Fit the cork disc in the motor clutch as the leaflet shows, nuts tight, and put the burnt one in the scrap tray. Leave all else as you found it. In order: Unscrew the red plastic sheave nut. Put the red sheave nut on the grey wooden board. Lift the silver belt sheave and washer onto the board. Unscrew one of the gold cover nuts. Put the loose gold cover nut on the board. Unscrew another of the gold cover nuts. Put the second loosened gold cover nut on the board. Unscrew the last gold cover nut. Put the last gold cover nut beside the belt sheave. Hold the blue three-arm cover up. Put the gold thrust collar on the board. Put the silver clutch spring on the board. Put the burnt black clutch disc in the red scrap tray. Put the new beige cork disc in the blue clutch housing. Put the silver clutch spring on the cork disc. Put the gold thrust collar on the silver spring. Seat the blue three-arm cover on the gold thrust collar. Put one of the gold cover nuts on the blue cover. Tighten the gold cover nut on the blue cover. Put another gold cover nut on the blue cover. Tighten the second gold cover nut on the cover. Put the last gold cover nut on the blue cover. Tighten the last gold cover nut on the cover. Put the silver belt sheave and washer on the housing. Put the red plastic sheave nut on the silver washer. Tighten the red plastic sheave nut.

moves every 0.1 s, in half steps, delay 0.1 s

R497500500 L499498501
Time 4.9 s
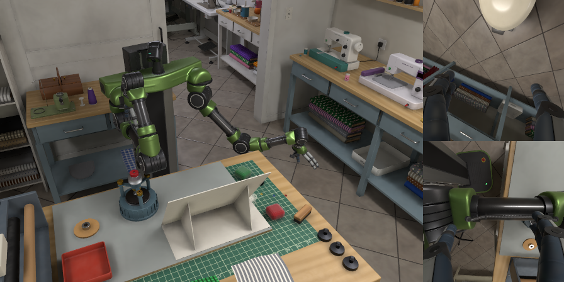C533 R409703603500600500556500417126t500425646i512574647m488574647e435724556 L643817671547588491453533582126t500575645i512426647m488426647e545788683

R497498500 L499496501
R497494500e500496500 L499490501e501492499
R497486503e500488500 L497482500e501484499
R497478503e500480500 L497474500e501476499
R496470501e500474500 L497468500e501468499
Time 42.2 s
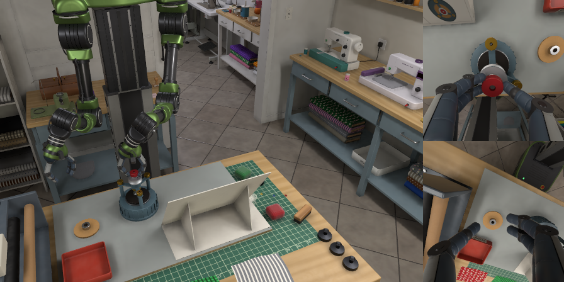C533 R351720525500600501561499579045t500468645i512530646m488530646e356704615 L418728539501600501407501464027t500522645i512479646m488477646e448692628

L500496503497378500500
L500496503497416500500
L499496501496458501500
L499496501497486500500
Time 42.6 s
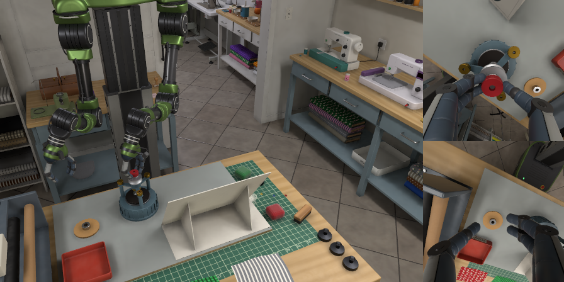C533 R351720525500600501561499579045t500468645i512530646m488530646e356704615 L419728539500600501453501412027t500522644i512479646m488477646e446696635

hold
hold
L500496503499502499500t500487496i500511497m500513497
L500496503500512500500t500495499i500504499m500504499
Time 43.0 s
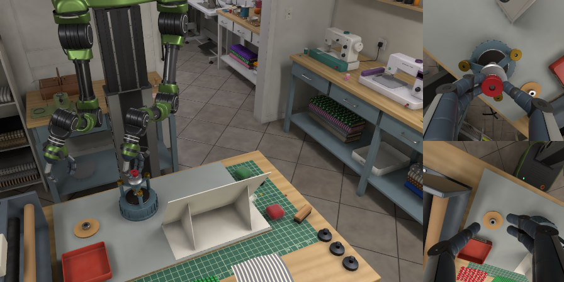C533 R351720525500600501561499579045t500468645i512530646m488530646e356704615 L419728539500600500459500409027t500522644i512479646m488477646e445696636

L498496504500548500500t500501500i500499500m500499500
L498498504500588500500t500502500i500498500m500498500
L498498504500614500500t500503500i500497500m500497500
L500498503499624501500t500503500i500497500m500496500
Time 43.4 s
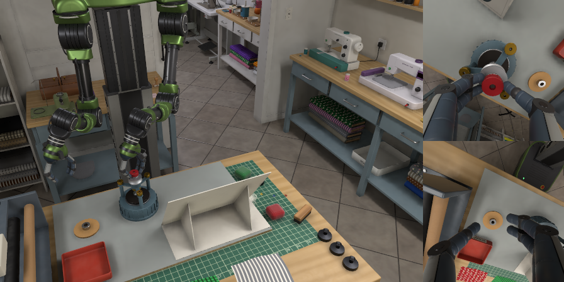C533 R351720525500600501561499579045t500468645i512530646m488530646e356704615 L418728539501600500430501428032t500525645i512476647m488476647e446695634

L501498501499628501500
L501498501500628503500t500497501i500505500m500505500
L500498503501628501500m500505500
L501496504501620501500t500496500m500505500
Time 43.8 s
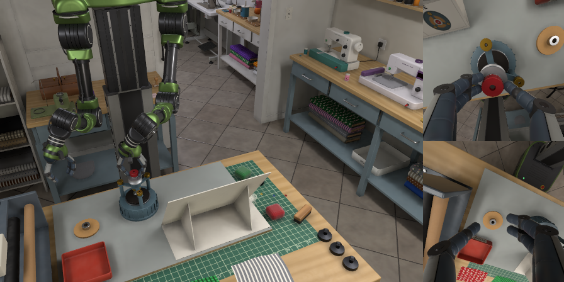C533 R351720525500600501561499579045t500468645i512530646m488530646e356704615 L418728539501600499400501499033t500525646i512476647m488475647e448691625

L501496504501584501500i500502499m500502499
L501496504501534501500t500493497i500505498m500505498
L500498503500468500500t500489496i500508497m500508497
L501498501500416500500t500491497i500507498m500507498
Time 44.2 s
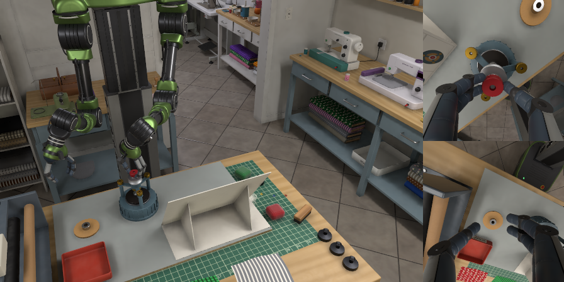C533 R351720525500600501561499579045t500468645i512530646m488530646e356704615 L418728539500600500409500541028t500523645i512478646m488477646e447685617

L501496501500384500500
L501496501500374500500
L501496501499370501500t500490497i500507498m500508498
L501496501499370501500t500489497i500509498m500509498
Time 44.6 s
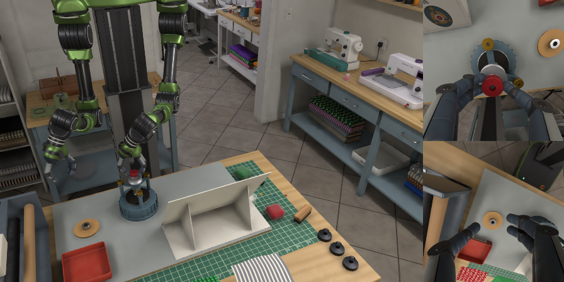C533 R351720525500600501561499579045t500468645i512530646m488530646e356704615 L418728539501600501403501474027t500523645i512479646m488477646e448691626

L500496503497370500500t500488496i500510497m500510497
L500496503497378500500t500491497i500507498m500508498
L500496503497418500500t500497499i500502499m500502499
L500496503497468500500t500501500i500499500m500499500
